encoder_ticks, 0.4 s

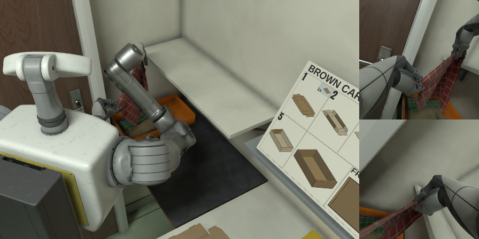R joints 55 5 -36 113 2 -99 27, 652 59 370, 45 -3 -89, 81 44 40, 0, tips 17 41 135, 26 54 136, 6 52 136, -11 51 131. L joints 10 13 -53 132 -57 -89 114, 511 101 250, 84 -31 -44, -46 -84 -28, 0, tips 17 -42 135, 25 -53 135, 7 -53 137, -11 -52 132. Torso joints 742. Base. Camera -462 -523 1108, 72 27 -64, 34 -94 -1
2679,2102,1637,3328,2069,923,2358,0,17,41,135,26,54,136,6,52,136,-11,51,131,2160,2199,1450,3544,1394,1035,3345,0,17,-42,135,25,-53,135,7,-53,137,-11,-52,132,742,0,0,2048

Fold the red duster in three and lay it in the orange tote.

2682,2102,1639,3328,2071,920,2357,0,19,59,129,23,43,131,6,46,133,-11,51,131,2163,2198,1452,3547,1397,1031,3340,0,19,-58,129,23,-45,132,6,-47,133,-11,-51,132,737,0,0,2048
